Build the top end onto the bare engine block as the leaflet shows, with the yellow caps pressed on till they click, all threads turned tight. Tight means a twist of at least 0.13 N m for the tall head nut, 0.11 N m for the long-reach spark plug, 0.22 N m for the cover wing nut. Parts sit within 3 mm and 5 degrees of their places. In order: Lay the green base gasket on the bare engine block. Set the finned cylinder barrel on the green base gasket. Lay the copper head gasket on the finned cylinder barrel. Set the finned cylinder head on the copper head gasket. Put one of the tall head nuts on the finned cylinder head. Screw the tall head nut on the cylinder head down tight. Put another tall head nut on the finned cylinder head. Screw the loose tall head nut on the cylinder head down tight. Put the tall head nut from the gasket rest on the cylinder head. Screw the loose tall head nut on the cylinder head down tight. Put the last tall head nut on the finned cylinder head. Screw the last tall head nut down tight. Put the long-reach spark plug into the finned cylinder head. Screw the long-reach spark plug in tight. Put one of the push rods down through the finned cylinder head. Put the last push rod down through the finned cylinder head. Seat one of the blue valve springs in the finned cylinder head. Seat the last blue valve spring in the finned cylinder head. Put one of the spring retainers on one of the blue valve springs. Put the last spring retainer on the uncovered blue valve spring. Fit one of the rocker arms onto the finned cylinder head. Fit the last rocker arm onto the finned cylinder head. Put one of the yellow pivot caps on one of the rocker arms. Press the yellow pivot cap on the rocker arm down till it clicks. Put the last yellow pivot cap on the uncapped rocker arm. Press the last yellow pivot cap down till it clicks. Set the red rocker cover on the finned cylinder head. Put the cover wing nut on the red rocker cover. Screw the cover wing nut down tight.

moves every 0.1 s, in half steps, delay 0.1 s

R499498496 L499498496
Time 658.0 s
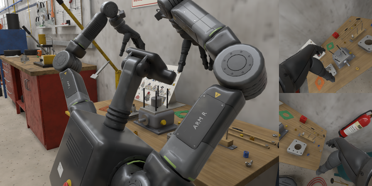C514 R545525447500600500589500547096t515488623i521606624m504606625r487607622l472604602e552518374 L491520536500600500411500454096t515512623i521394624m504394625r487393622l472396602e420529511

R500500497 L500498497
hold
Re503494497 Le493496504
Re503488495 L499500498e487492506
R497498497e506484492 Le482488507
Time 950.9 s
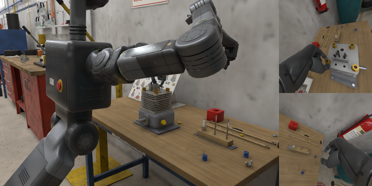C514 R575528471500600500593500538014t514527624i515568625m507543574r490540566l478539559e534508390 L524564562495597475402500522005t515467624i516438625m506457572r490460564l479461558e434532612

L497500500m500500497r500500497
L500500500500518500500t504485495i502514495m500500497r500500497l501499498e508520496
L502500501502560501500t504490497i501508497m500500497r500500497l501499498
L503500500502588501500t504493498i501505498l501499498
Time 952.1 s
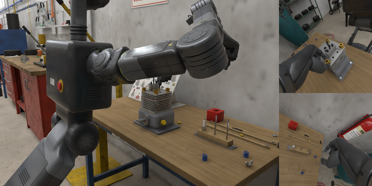C514 R575528471500600500593500538014t514527624i515568625m507543574r490540566l478539559e535508390 L525564561474597496487501599004t516467624i516439625m506455563r490458556l478459551e462533596

hold
hold
Lt502488496i502511496
L496496502500492500500t501496499i501504499
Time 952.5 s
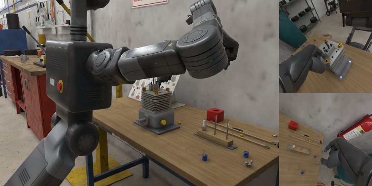C514 R575528471500600500593500538014t514527624i515568625m507543574r490540566l478539559e535508390 L525564561475597496489501599004t514466624i515439625m506455563r490457556l478458551e463532595

L496496505500458500500t500501500i500499500
L495498506500418500500t501502500i500499500
L492498507501396498500t501502500i500498500e399512565
L494498505501392498500t501502500i500498500e400500557
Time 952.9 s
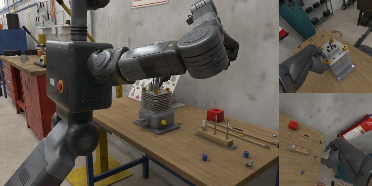C514 R575528471500600500593500538014t514527624i515568625m507543574r490540566l478539559e535508390 L524564562477597488454500589007t514468624i516436625m506455563r490457556l478458551e455534601

L495498504501394498500t500503500e404488548
L493500502498396499500t500502500i500499499
L494496501498400499500t500503500m500501502r500501501l500501501
L493496500498406499500i499499500m500501505r500500503l500501504
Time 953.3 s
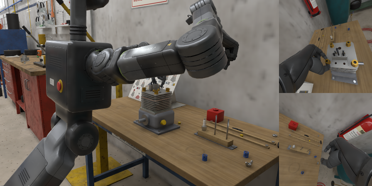C514 R575528471500600500593500538014t514527624i515568625m507543574r490540566l478539559e535508390 L524564562493597476404500527011t515471624i516434624m506455563r490457556l478459551e434531612

L494498498500408500500m500502507r500501505l500501503e485512504
L493498500500402500500t500501501m500502505r500503505l501501506e510534493
L496498499500398500500t500496501i500502501m500500507r500502507l501501505
L496498499501394498500i500504500
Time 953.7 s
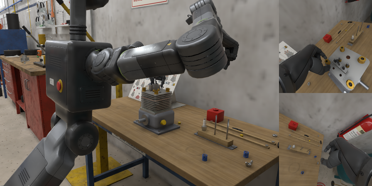C514 R575528471500600500593500538014t514527624i515568625m507543574r490540566l478539559e534508390 L524564562507597476404500470012t515472624i515433625m507458570r490459562l479460557e432533612

L497498498501410498500t500495500i500505500
L496500499500448500500t500497499i500503499r500500501
L498502503500502500500t501492497i501506498m500500499r500500499
L501502506500560503500t502487496i502511497m500500497r500500497l500500497
